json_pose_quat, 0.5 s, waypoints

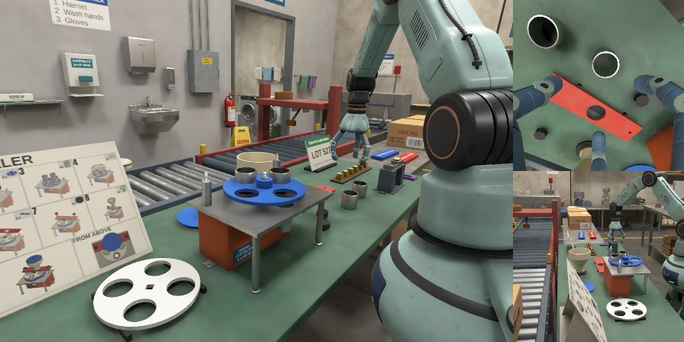R 231 -472 179, 0 1 -100, 16 99 1, 86, tips 0 -51 146, 44 25 146, -44 26 146. Base. Camera 101 548 426, 41 -86 -30, -90 -44 2
{"arm": {"position": [0.231, -0.472, 0.179], "rotation": [0.001, -0.080, -0.997, -0.004], "gripper": 0.086, "thumb": [0.000, -0.051, 0.146], "index": [0.044, 0.025, 0.146], "middle": [-0.044, 0.026, 0.146]}, "base": [0.000, 0.000, 0.000]}

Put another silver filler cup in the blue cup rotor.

{"arm": {"position": [0.213, -0.570, 0.111], "rotation": [0.001, -0.064, -0.998, -0.001], "thumb": [0.000, -0.052, 0.146]}}
